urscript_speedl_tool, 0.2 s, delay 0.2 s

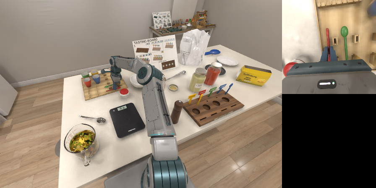R -207 621 715, -18 98 -9, -41 1 91, 6. Base. Head -24 44. Camera 642, 0 69 72, 100 0 0

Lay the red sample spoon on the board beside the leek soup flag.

speedl(in_tool([0.007, 0.000, -0.035, 0.00, 0.00, 0.00]), a=5)
rq_move(255)
set_base([0.000, 0.000, 0.00])
set_head([0.00, 0.00])
